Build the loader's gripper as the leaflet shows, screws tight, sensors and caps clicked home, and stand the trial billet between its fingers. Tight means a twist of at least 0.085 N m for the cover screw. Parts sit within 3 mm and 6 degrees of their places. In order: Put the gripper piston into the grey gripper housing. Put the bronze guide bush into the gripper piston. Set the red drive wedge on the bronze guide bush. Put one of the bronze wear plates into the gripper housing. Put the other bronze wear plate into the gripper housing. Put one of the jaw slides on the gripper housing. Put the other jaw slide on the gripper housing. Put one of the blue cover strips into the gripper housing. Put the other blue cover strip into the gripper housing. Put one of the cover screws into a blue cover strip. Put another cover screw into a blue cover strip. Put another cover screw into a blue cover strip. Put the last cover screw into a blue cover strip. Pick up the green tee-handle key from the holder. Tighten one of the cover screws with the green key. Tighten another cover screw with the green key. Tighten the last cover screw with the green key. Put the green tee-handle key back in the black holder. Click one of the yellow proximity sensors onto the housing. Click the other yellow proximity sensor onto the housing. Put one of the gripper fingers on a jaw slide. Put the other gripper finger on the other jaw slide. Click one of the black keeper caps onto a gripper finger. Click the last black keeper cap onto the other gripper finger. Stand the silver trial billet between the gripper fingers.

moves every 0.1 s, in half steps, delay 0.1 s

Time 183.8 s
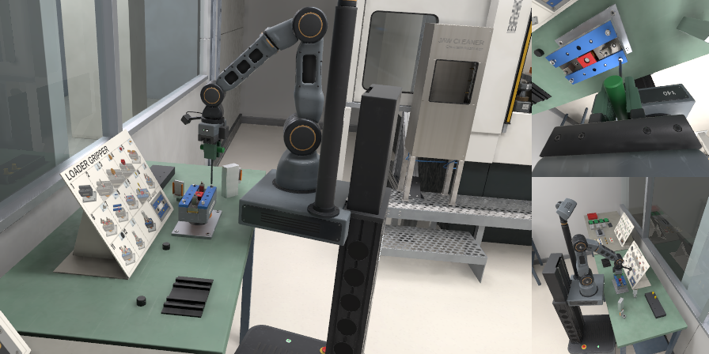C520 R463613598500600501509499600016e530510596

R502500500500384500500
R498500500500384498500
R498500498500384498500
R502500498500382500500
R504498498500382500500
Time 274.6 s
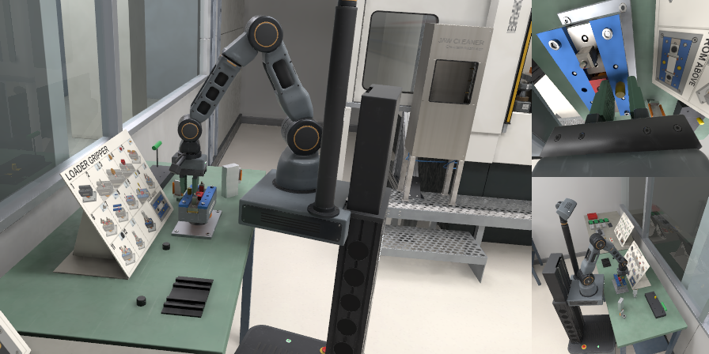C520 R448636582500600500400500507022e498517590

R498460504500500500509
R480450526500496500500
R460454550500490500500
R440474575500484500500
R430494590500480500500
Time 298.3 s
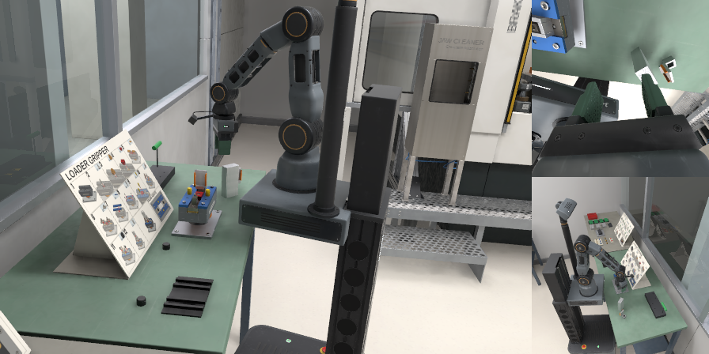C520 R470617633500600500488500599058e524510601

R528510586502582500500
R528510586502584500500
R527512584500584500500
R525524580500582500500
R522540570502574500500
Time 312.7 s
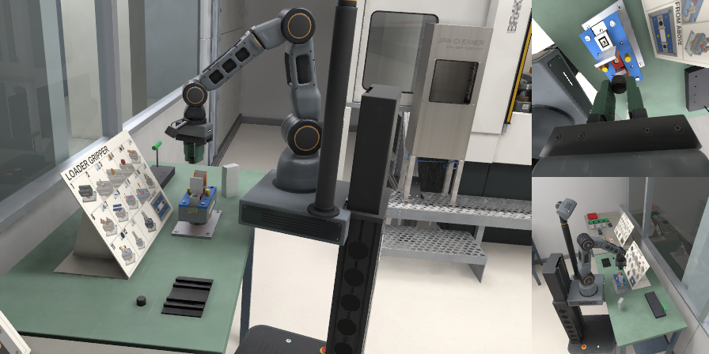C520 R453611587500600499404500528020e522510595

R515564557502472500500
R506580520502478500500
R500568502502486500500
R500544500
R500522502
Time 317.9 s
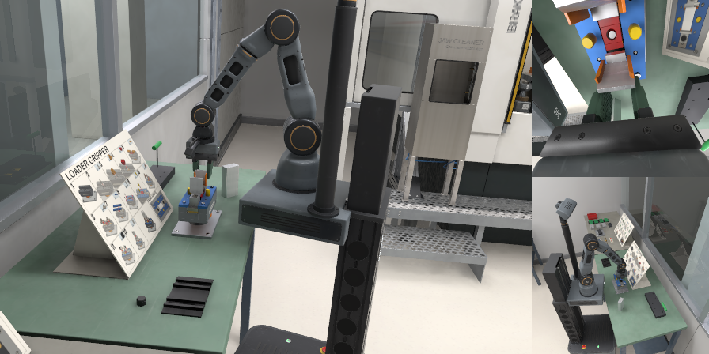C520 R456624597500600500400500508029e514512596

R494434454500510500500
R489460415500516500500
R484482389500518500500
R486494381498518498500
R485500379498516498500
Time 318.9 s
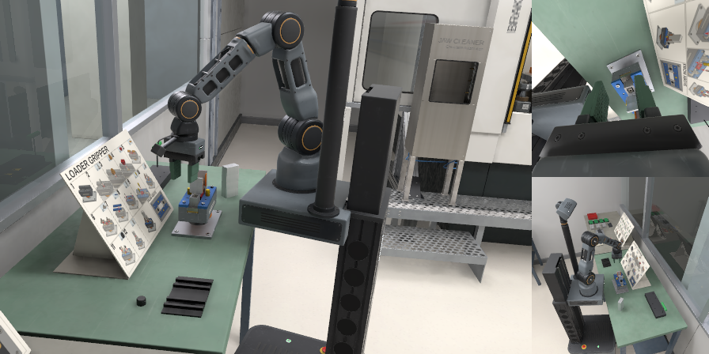C520 R449613542500600500407500537040e508515580

R485502377498518500500
R485502377500518500500
R485502377500518500500
R485502377498518500500
R485500377498518500500
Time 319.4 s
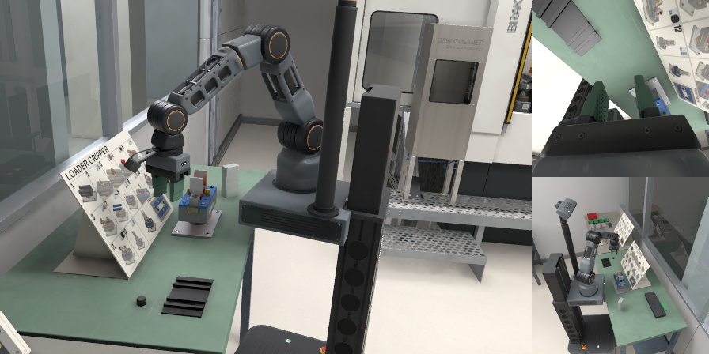C520 R444613509500600500415500552040e499525563

R485502377498518500500
R485504377498518500500
R486514385498518500500
R491554420498518500500
R495596460500516500500
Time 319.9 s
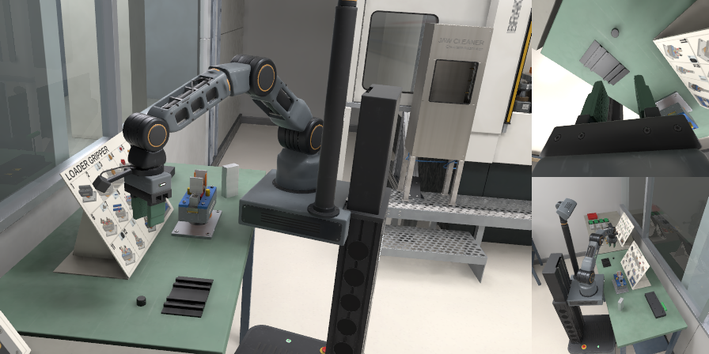C520 R440618480500600500425500566040e491544544

R497618486500516500500
R499622494498518500500
R500614498498516500500
R500598502498510500500
R500570502
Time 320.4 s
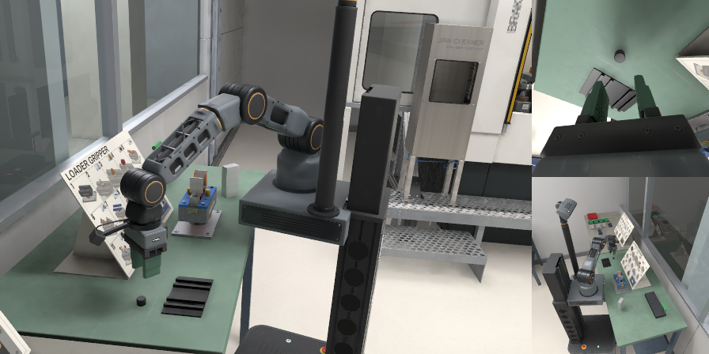C520 R440647478500600500434500575040e487559538

R500542500500502500500
R500520500
R500508500
hold
hold
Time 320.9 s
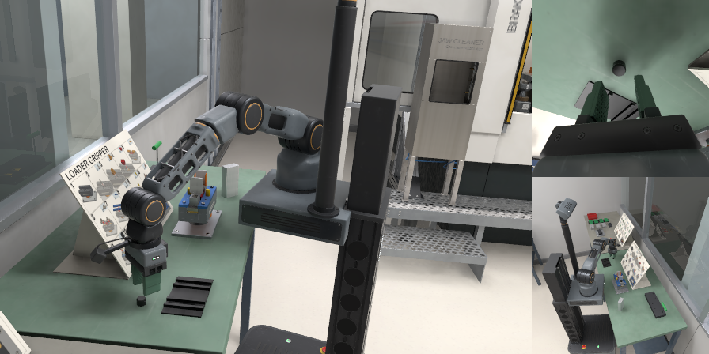C520 R440653478500600500435500576040e486562537

R498512500500500502496
R498524498
R498532496
R498530498
R498526500
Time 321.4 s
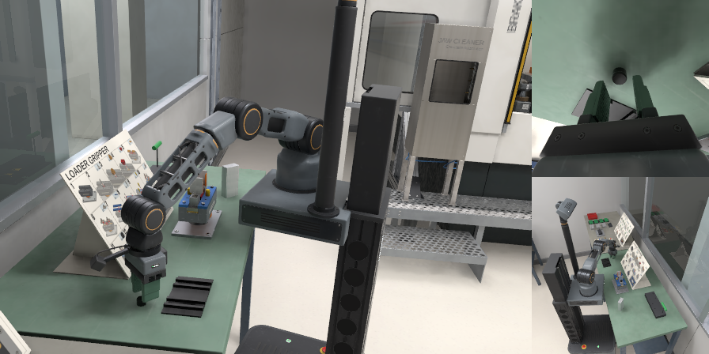C520 R439659478500600500435500576036e485567536

R500518500
R500510500
hold
hold
R500498500500500500473
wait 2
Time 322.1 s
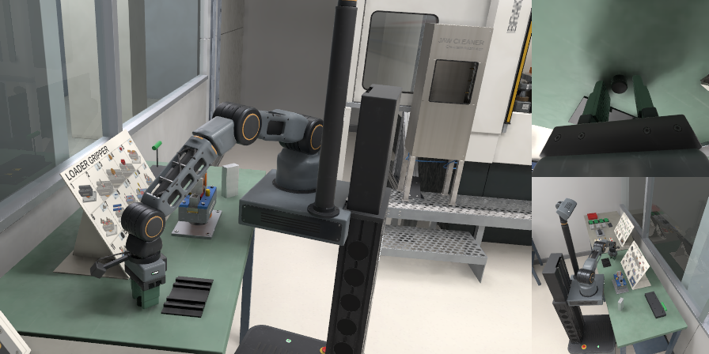C520 R439662478500600500435500576036e485569535

hold
hold
hold
hold
hold
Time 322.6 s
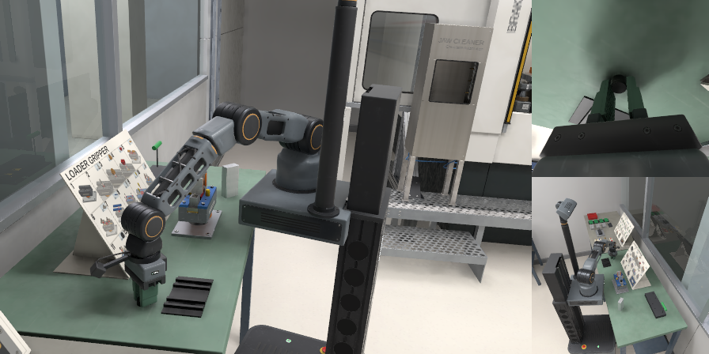C520 R439662478500600500435500576020e485569535

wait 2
R500484504500502500500
R501466512500508500500
R505448538500528500500
R510442563500550500500
R513442585500568500500
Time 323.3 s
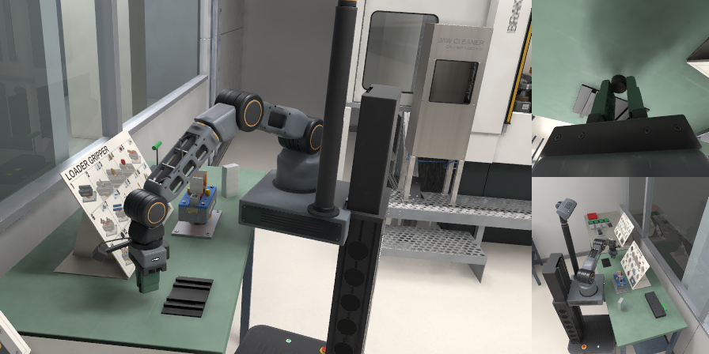C520 R440652485499600500452500588020e487555540

R517446597500578498500
R515450605502584498500
R515456607502584498500
R518458609502584500500
R518460609502582500500
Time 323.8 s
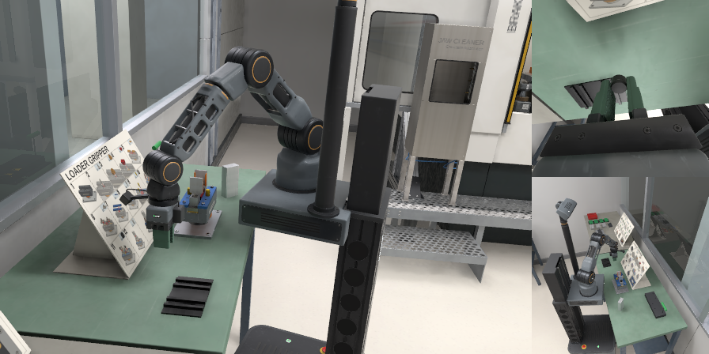C520 R445639513500600500526500597020e492533557

R518460611502584500500
R516462609502584498500
R516462609500584498500
R518462609500584500500
R518462611502584500500
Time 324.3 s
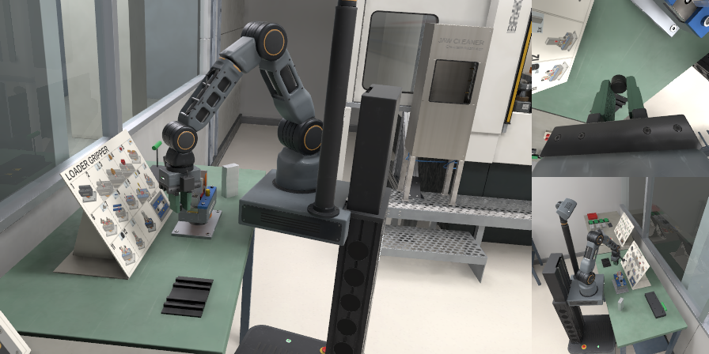C520 R450628542500600500587500550020e501519576

R518470609502582500500
R515488599502572500500
R511508585502558498500
R507520552502536498500
R502524522502514500500
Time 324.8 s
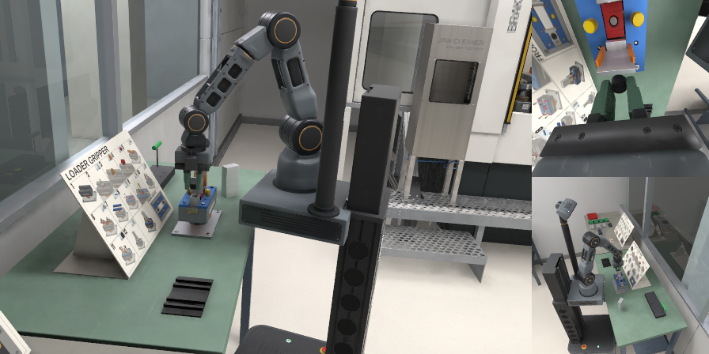C520 R454626566501600500600499494020e507514586

R501518506
R500510502500502500500
R500504502
hold
hold
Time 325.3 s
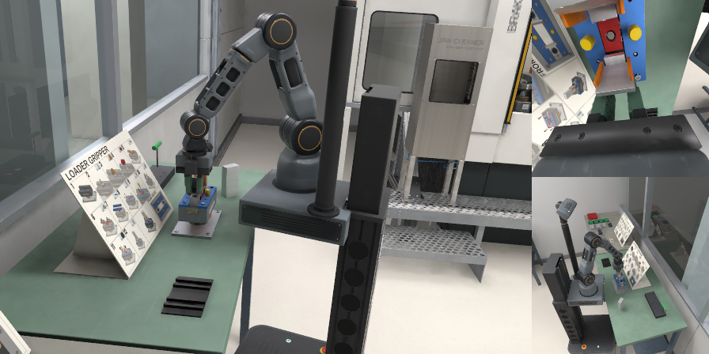C520 R454629567501600500600499492020e506515586

hold
R500502500
R500506498
R500508498
R500510500
R500510502
R500510502
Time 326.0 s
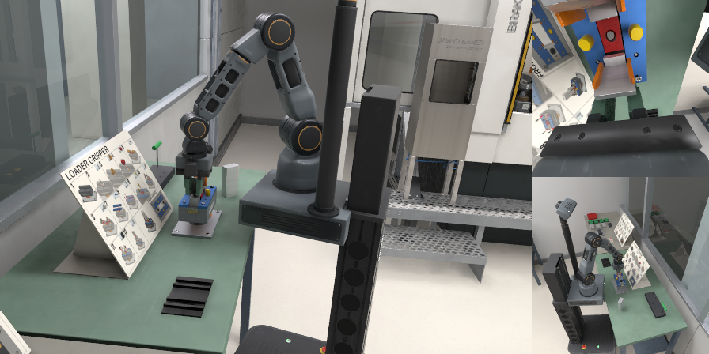C520 R454631567501600500600499492020e504515585

R500510500
R500512500
R500514500
R500516500
R500516500
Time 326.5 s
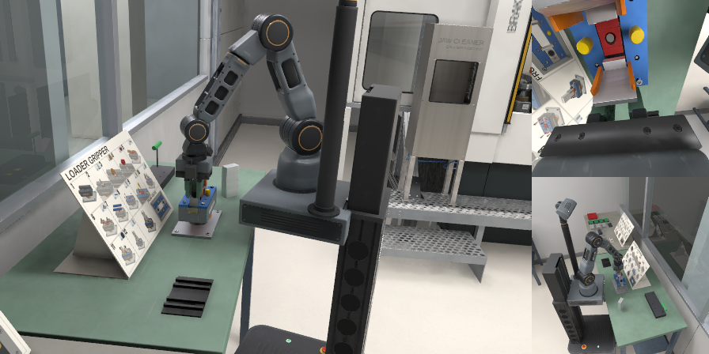C520 R454633567501600501600500492020e503516585

hold
R498500500500500500500
R500500500
hold
hold
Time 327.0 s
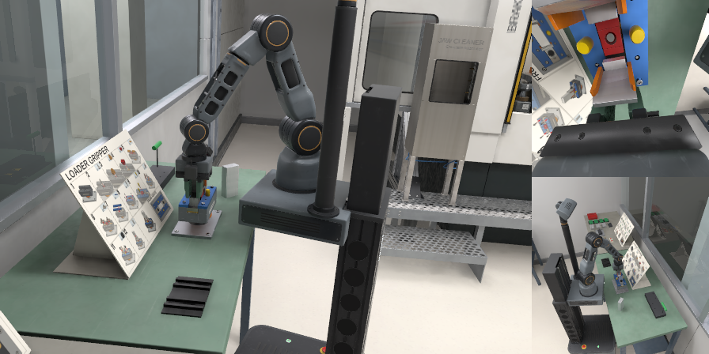C520 R454633567500600501600500492020e503516585

hold
hold
R502498500
R502496500
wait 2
R500496500500500500510
R500496500500500500509
hold
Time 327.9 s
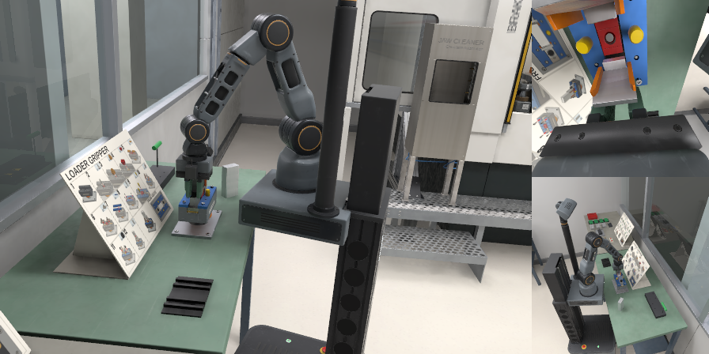C520 R454632566500600501600500492020e503516585

hold
hold
hold
hold
hold
R500482502
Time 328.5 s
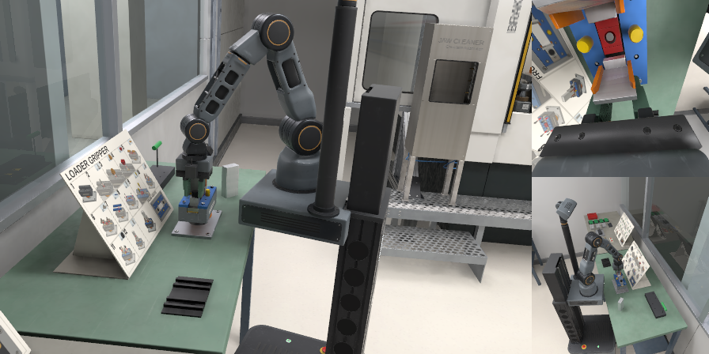C520 R454632566500600501600500492029e504516585

R500460500500500500521
R500430500500506500500
R503412508500512500500
R512426545500520500500
R521452584500526500500
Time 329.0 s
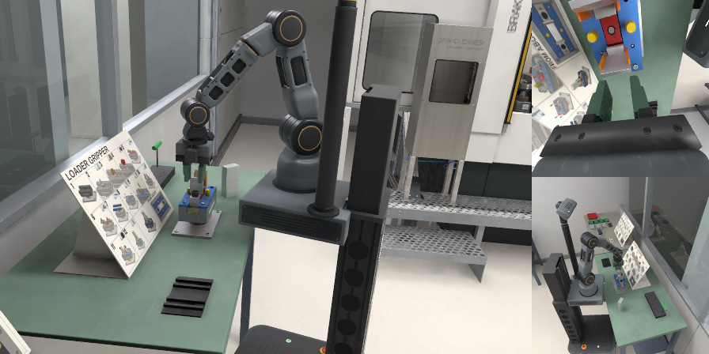C520 R454616568500600501599500486034e518511591

R528478610500528498500
R533494620500528498500
R533500624500528500500
R533502624502528500500
R533502624502528500500
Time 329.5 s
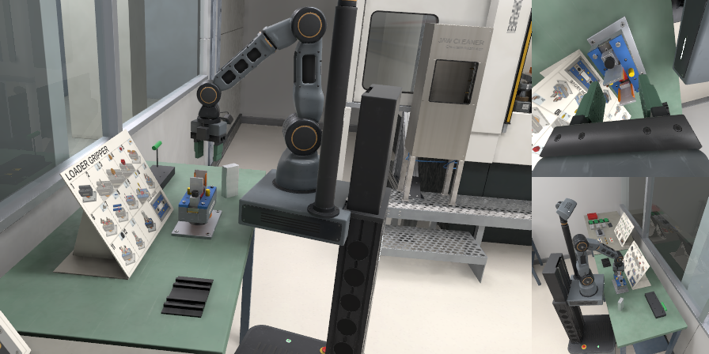C520 R463611598500600499592500461050e531510596

R533502626502528500500
R533500626502528500500
R533502624502528498500
R533510620502528498500
R530524610502528500500
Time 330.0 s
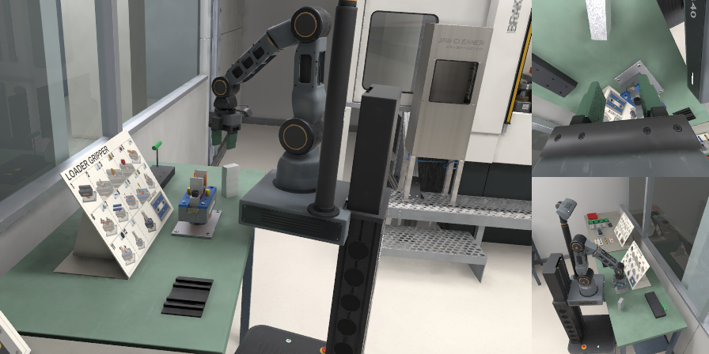C520 R472612631500600499579499438050e528510598

R520556571502524500500
R508582527502520498500
R501572506502512498500
R500546502
R502524500
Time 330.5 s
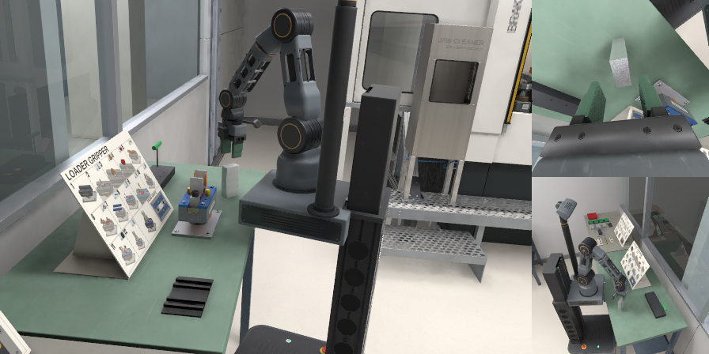C520 R475627644501600499567499425050e516512609

hold
R500504500
hold
hold
hold
